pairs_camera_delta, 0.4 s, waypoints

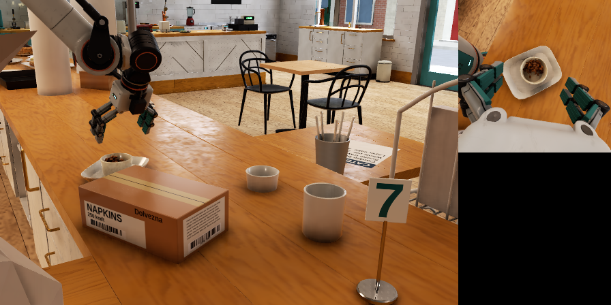R -279 -51 1176, -35 69 64, 75 -19 63, 120. Camera 1362, 1 -95 -31

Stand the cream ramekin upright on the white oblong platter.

position x=+9 y=-13 z=-14 rotation rx=+0.1 ry=+0.0 rz=+0.1
